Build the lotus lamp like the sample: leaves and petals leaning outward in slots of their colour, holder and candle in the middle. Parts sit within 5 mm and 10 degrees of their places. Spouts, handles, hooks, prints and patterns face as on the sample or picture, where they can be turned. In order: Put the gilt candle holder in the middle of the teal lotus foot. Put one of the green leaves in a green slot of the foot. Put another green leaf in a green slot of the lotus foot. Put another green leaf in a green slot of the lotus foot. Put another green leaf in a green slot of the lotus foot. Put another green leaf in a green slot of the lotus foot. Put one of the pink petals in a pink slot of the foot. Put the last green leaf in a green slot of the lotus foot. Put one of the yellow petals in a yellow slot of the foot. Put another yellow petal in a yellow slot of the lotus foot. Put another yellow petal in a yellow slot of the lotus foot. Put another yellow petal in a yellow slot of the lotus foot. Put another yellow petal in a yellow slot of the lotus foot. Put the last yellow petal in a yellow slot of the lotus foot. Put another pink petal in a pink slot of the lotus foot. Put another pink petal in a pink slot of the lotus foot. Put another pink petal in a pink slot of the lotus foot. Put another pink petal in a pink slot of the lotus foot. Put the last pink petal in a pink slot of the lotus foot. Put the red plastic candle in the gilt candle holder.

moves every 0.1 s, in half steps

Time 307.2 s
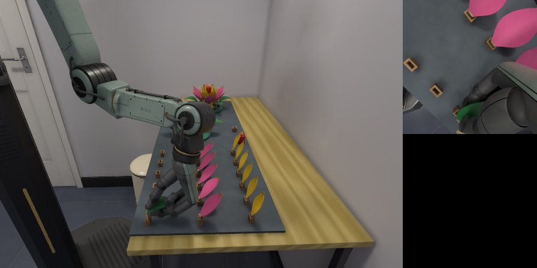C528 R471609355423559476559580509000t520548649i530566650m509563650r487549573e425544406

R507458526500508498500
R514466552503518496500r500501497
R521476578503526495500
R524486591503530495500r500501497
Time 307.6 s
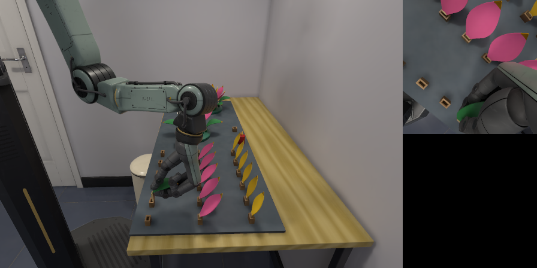C528 R474601366423562486563578502000t520548649i530566650m509563650r487550570e424545410

R525494597504534493500
R526500601504534493500
R526502601502534490500
R525500599502534490500
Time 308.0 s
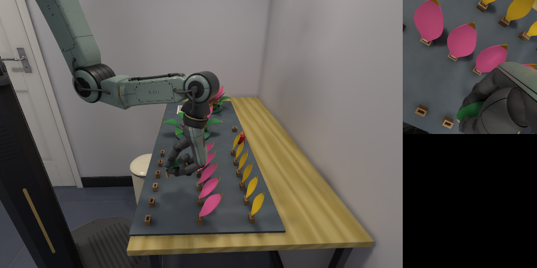C528 R479601389426567505566574488000t520548649i530566650m509563650r487551568e421546415

R524500601504534493500
R524498601503534495500
R523498600503534495500
R524496601503532496500
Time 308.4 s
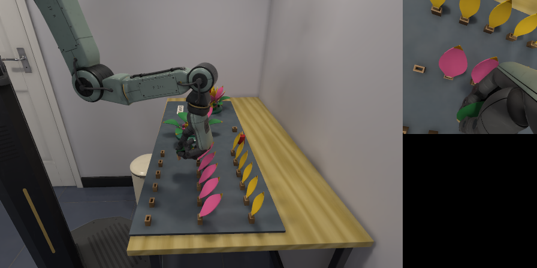C528 R485600412433571524565571472000t520548649i530566650m509563650r487551568e418547420

R524494601502532498500
R524492601502532498500
R527492599502530500500
R531494598503528505500
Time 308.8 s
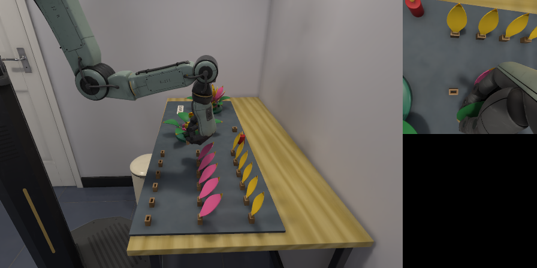C528 R491599435441571539557571458000t520548649i530566650m509563650r487551568e419547424

R535498597505526507500
R536500595506522511500
R535504587507516514500
R530514571508512512500
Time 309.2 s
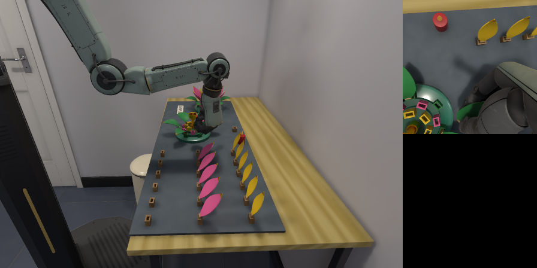C528 R498599456442564550544576452000t520548649i530566650m509563650r487551568e430544429

R522522551506508509500
R513528527503506505500
R504524509
R500512502
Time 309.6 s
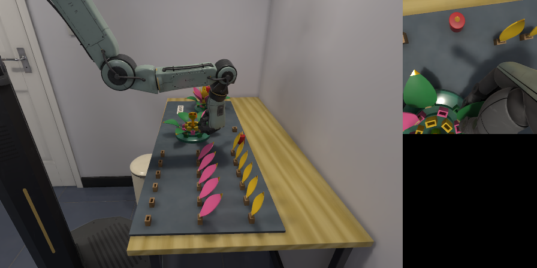C528 R501604464442560555538580453000t520548649i530566650m509563650r487551568e435542431

hold
hold
hold
R500502500505498497500
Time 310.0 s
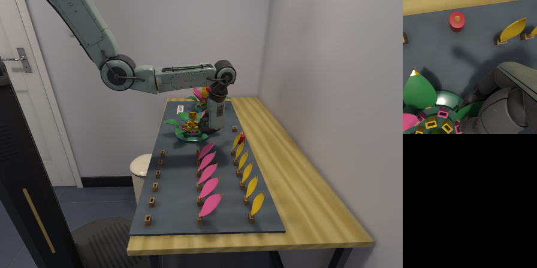C528 R501604464442560555538579453000t520548649i530566650m509563650r487551568e435542431

R498504500509496496500
R498504500507498495500
R498504500505498497500
R500510500
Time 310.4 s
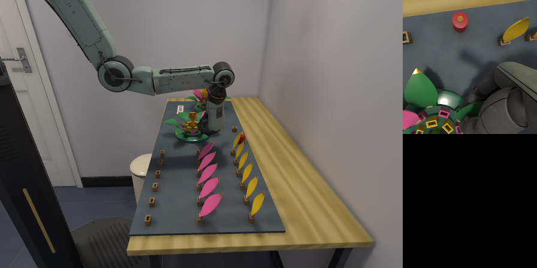C528 R501605464443559557541581458000t520548649i530566650m509563650r487551568e433543430

R500514500502500498500
R500516500
R498516500500500500500
R500512500
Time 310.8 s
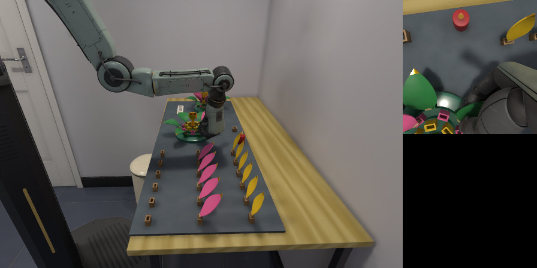C528 R501608464443559557542581459000t520548649i530566650m509563650r487551568e433543430

R500510500
hold
hold
hold
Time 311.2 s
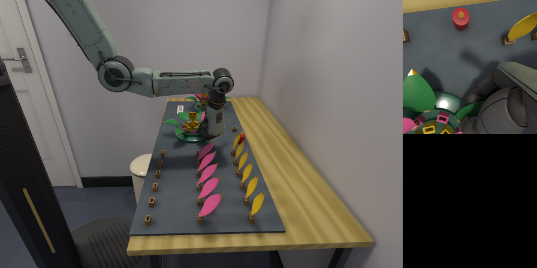C528 R501610464443559557542581458000t520548649i530566650m509563650r487551568e433543430

Rt500504499i500498499m499497499
R502500498t499500500i500499500m500499500
Rt500499500i500501500m500501500
hold
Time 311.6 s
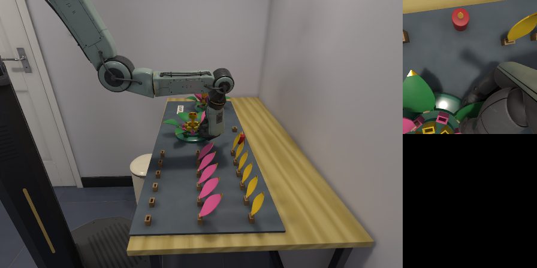C528 R501610464443559557542581458000t520546649i531566650m509564651r487551568e433543430

Rt500500499i500502500m500501500
Rt500499500i500502500m500501500
Rt500495500i500505500m500506499r500500501
Rt500491500i500508500m500510499r500498506
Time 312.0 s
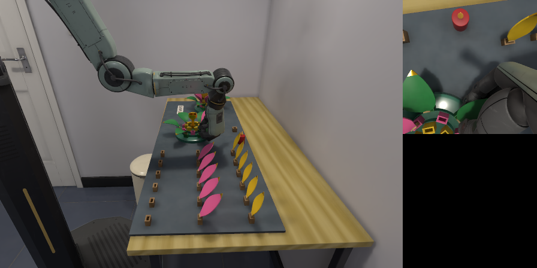C528 R501610464443559557542581458006t520543649i530570650m509568650r487551568e433543430

R503498496496500499500t500493500i500506500r500499506
R506494489494500501500i500503500r500499507
R515490478492498500500m499501500r500499506
R523490468490494500500i500499500r500499505
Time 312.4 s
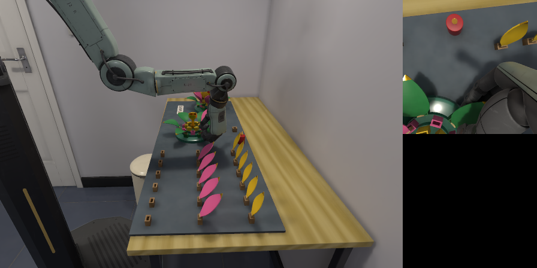C528 R504608460442562553542578455017t520538649i531575650m508575650r487548578e435542430

R528488461490492498500
R529488457491488494500
R531482459489484492500
R531476466488480487500
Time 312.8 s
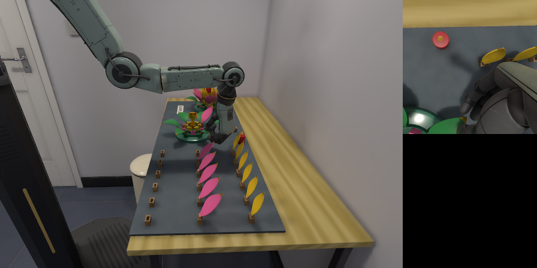C528 R510605450440568542551573454017t520538649i530574650m508575650r487548579e440540429

R537462469484474480500
R540450471480468476500
R543446478481464472500
R546450485484462470500
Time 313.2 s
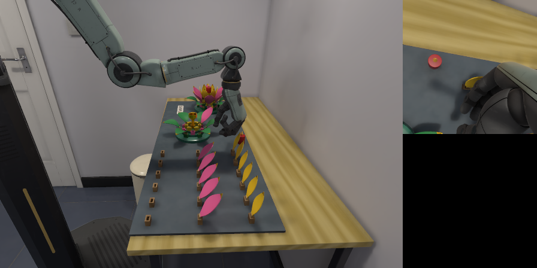C528 R520595444448583518574555461017t520538649i530574650m508575650r487548579e441539430

R547456487486460471500
R551464490488458471500
R551484492491460472500
R548502493495462473500
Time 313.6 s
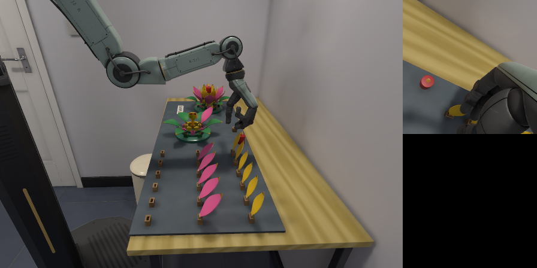C528 R532590441465594497593534483017t520538649i530574650m508575650r487548579e440540431

R536524493498466477500
R522540494500472482500
R509554498501478486500
R500556498502482490500
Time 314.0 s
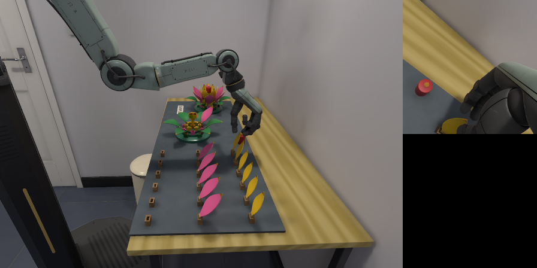C528 R537599439478597490597522503017t520538649i530574650m508575650r487548579e436542429

R494550499503488495500
R494536499502494498500
R496518499
hold
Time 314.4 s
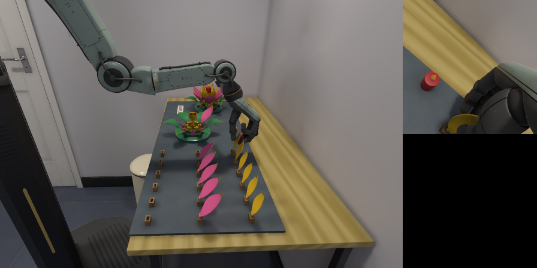C528 R536605439480597490597521508017t520538649i530574650m508575650r487548579e433543429

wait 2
Rt500504500i500497500m500497500
Rt500506500i500495500m500495500
Ri500495500m500495500
Rt500505500i500495500m500495500
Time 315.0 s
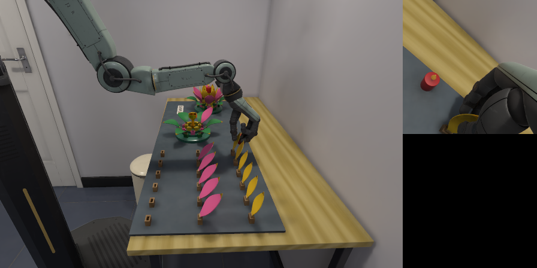C528 R536605439480597491597521507008t520543649i531570650m508570650r487548579e433543429

Rt499505500i500495500m500495500
Rt499505500i500495500m500495500
Rt500505500i500495500m500495500
Rt500503498i500498499m500499499
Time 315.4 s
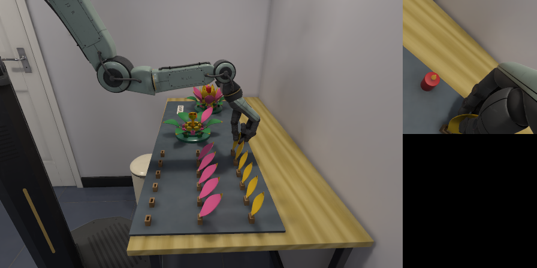C528 R536605439480597491597521507000t519547650i531565651m508565650r487548579e433543429

Rt501507497i499497498m500498498r500500498
Rt501508497r500500496
R500490500i499497499
R500472500m500497499r500500496
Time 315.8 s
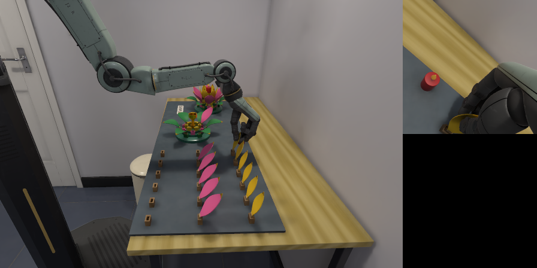C528 R536604439480597491597521507000t519548648i531565650m508565649r487548576e433543429

R499458504i499496499r500500497
R494454509r500500497
R483452525r500501497
R468450549500500500500
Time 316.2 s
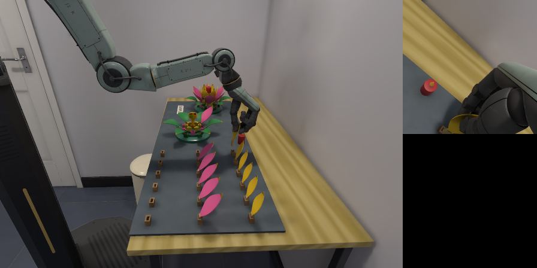C528 R534594442480598491598520507000t519548648i530564650m508565650r487549572e432543429

R453454570r500501497
R445462581500500498500
R440470586r500501498
R437474587502502500500
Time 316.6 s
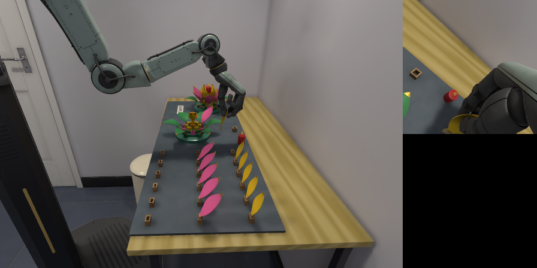C528 R523586458482598491598519507000t519548648i530564650m508565650r487550569e424545433

R434484585502502502500r500502499
R431496580
R435508570
R446520556500500502500
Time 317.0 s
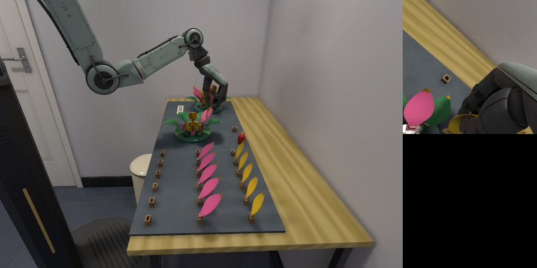C528 R508584476482598491598519507000t519548648i530564650m508565650r487552568e417547436

R462528537
R480532520
R492524509
R500512502
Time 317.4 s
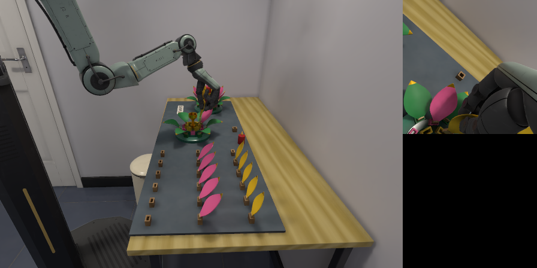C528 R503590481481598491598520506000t519548648i530564650m508565650r487552568e413548436

R500502500
hold
hold
R500506498502502502500
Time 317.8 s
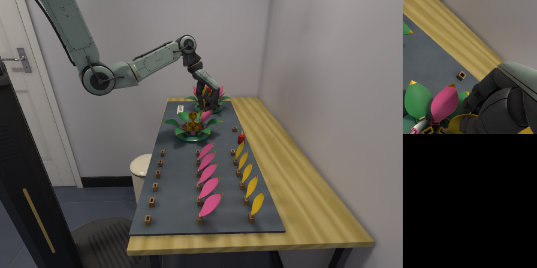C528 R503590481481598491598520506000t519548648i530564650m508565650r487552568e413548436

R500510498502504502500
R500512500
R500514500
R500516500
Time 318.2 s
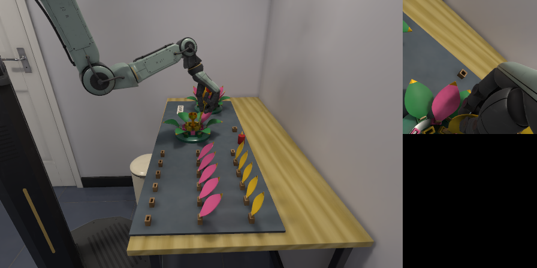C528 R503593481480598492598521505000t519548648i530564650m508565650r487552568e413548436

R500516500
R500512500
R500508500
hold
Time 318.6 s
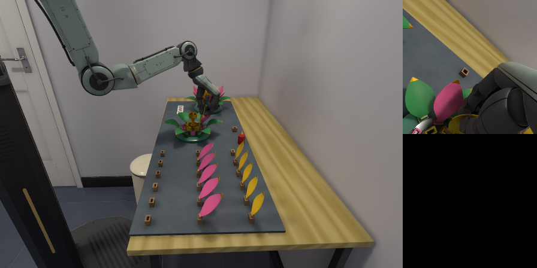C528 R503596481480598492598521505000t519548648i530564650m508565650r487552568e413548435

hold
hold
Rt500503499i500498499m500499499
R502500500t500501500i500499500m500499500
Rt500499500i500501500m500501500
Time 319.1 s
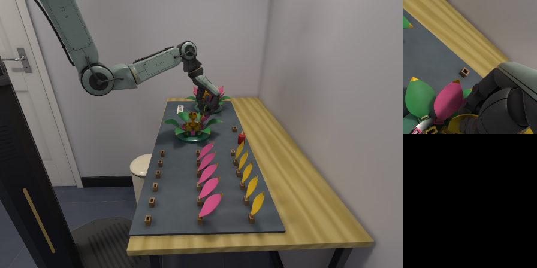C528 R503596481480598492598521505000t519548649i531564650m508565650r487552568e413548435

hold
Rt500499500i500502500m500501500
Rt500499500m500502500
Rt500495500i500505500m500505500r500500501
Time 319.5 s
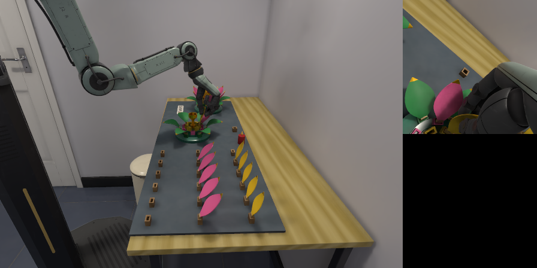C528 R503596481480598492598521505001t519546649i531566650m508566650r487552568e413548436

Rt500492500i500508500m500508500r500498505
R500492500r500497508e500490500
R500476500r500497508e500476500
R500460500r500499506e500464500
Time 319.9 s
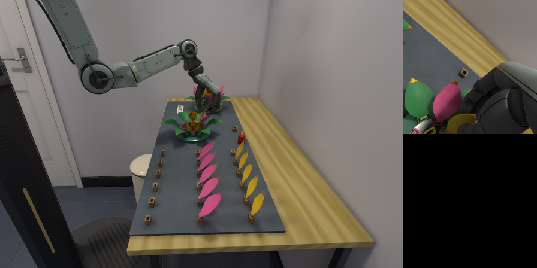C528 R503593481480598492598521505016t519539649i531574650m508574650r487549576e413546436

R500450500r500500504e502460500
R500452500e500460500
R500458500r500500501e500460500
R500460500e500460500
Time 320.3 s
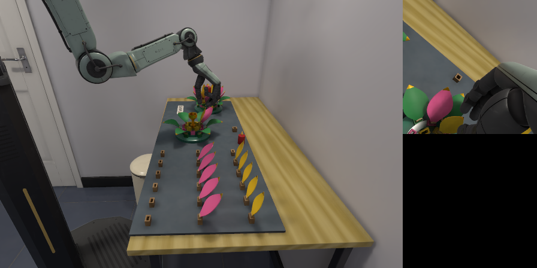C528 R503583481480598492598521505017t519538649i531574650m508574650r487549579e413537436

R500460500e500460500
R500466500e498460500
R500480500e498466498
R500494500
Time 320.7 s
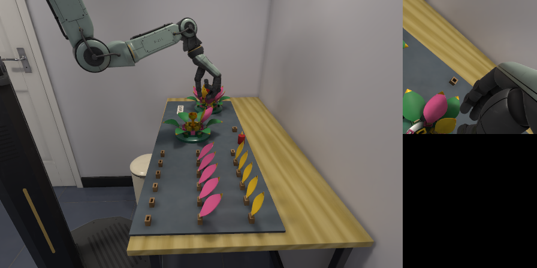C528 R503576481480598492598521505017t519538649i531574650m508574650r487549579e413528436

hold
hold
hold
R500498500
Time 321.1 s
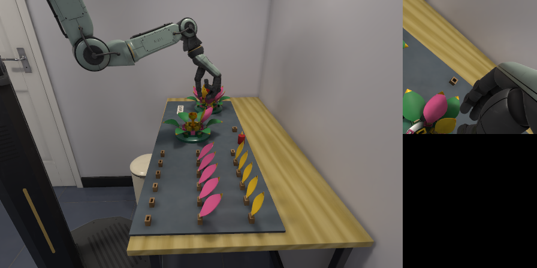C528 R503576481480598492598521505017t519538649i531574650m508574650r487549579e413528435

R506500493
R514506480
R526514462
R540520445
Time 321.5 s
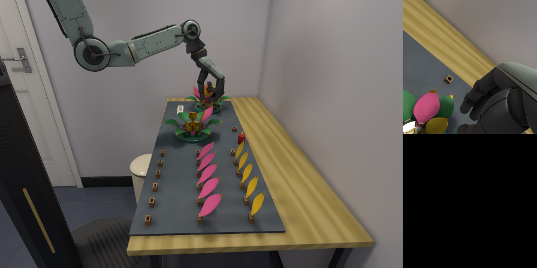C528 R507578475479598492598521505017t519538649i531574650m508574650r487549579e414528435

R549524430
R552526423
R553528421498502498500
R555528419
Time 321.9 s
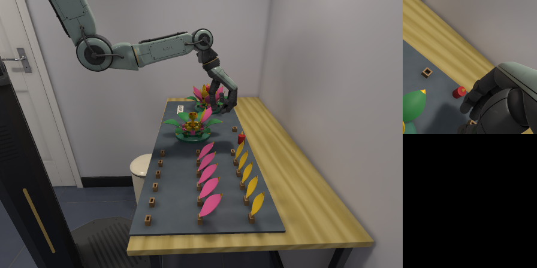C528 R519584458479598492598521504017t519538649i531574650m508574650r487549579e418527432

R557528420
R555530419
R553530419
R551530419
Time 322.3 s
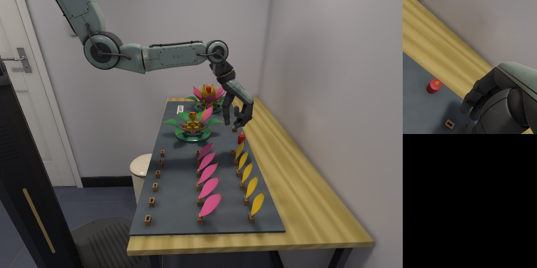C528 R531591440479598492598521504017t519538649i531574650m508574650r487549579e427525429

R544532423498500498500
R532534431498498498500
R520536443
R507536456498498500500
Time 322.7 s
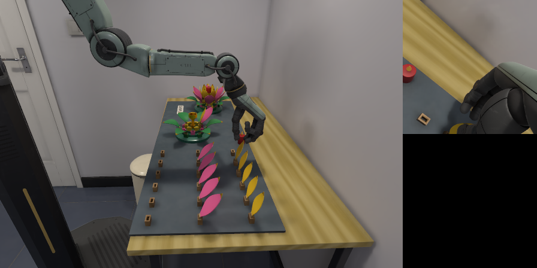C528 R537599426480598491598521505017t519538649i531574650m508574650r487549579e434522425

R500534469500496500500
R497532483500496498500
R495524495500496498500
R496512499500498500500
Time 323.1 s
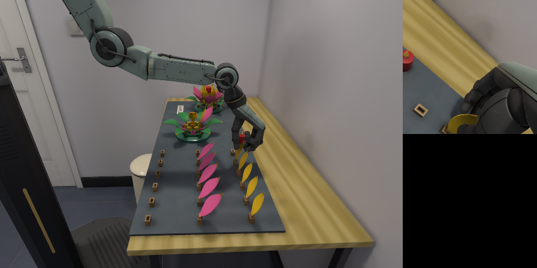C528 R537605423480598491597521508017t519538649i531574650m508574650r487549579e436522423

hold
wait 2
Rt500504500i500496500m500497500
Rt500505500i500494500m500495500
Rt500505500i500494500m500495500
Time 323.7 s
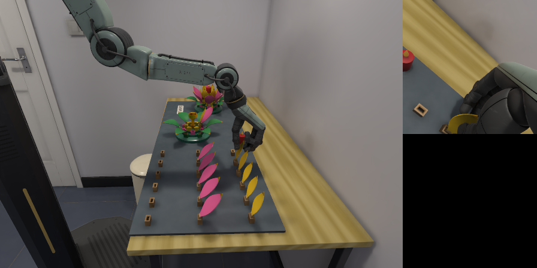C528 R537605423480598491598521508011t519541649i531571650m508572650r487549579e436522423

Rt500505500i500494500m500495500
Rt500505500i500494500m500495500
Rt500505500i500494500m500495500
R500492500t500505500m500495500
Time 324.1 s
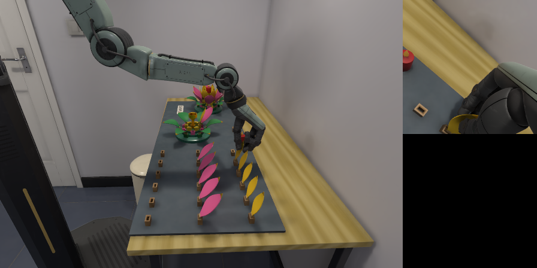C528 R537605423480598491598521508000t519546649i531564651m508565650r487549579e436522423

R500474500t500503498i499497498m500499499
R497458504t501507497i499496498m499499498r500500497
R494452507500498500500r500500496
R487450522500492500500m500498499
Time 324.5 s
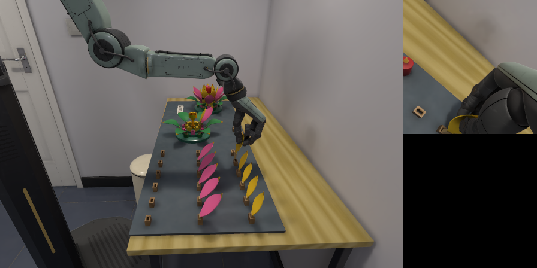C528 R536597423481598491598520508000t519548648i531563650m508565649r487549577e433523424

R472450545502482502500r500500497
R458452565502476502500r500500497
R452458576502472502500r500500497
R446464583504470503500m499497499r500501497
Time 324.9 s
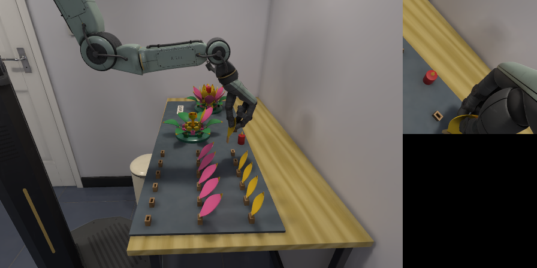C528 R529587436482598488595520524000t519548648i531563650m509565649r487549573e426526426

R446468587503468505500r500501497
R446470587503468505500
R448470587504468503500t501507498i499496498m500498499r500501497
R446472587504468503500
